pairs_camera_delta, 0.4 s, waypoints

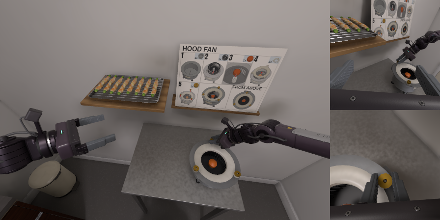R 263 166 710, -43 32 84, 65 -53 54, 23. L -193 55 413, 80 -23 56, 60 45 -67, 110. Base. Head 0 44. Camera 774, 0 -72 -70

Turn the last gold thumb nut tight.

R: position x=+0 y=+0 z=+0 rotation rx=-0.1 ry=+19.7 rz=+19.1 grip=-23 | L: position x=-1 y=+0 z=+0 | base forward=+1 left=+0 turn_left=-0.1
